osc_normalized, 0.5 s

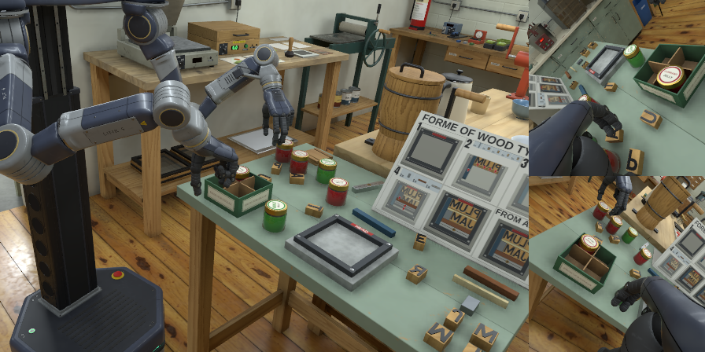R 543 -50 141, 0 0 -100, 22 98 0, 58, tips 15 10 125, 24 83 126, 6 84 126, -10 40 66, -21 39 60. L 461 340 117, 0 -1 -100, -85 53 -1, 59, tips 15 -10 124, 24 -84 125, 6 -83 125, -10 -40 66, -22 -39 59. Base. Camera 1062 -735 615, -44 77 -46, 84 53 10

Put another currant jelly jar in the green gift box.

[0.000, 0.002, 0.000, 0.000, 0.000, 0.000, -0.20, 0.000, 0.000, 0.000, 0.000, 0.000, 0.000, 0.000, 0.000, 0.000, 0.000, 0.000, 0.000, 0.000, 0.000, 0.000, -0.027, 0.575, -0.099, 0.001, 0.003, 0.352, -0.23, 0.000, 0.000, 0.000, 0.000, 0.000, 0.000, 0.000, 0.000, 0.000, 0.000, 0.000, 0.000, 0.000, 0.000, 0.000, 0.000, 0.000, 0.000]
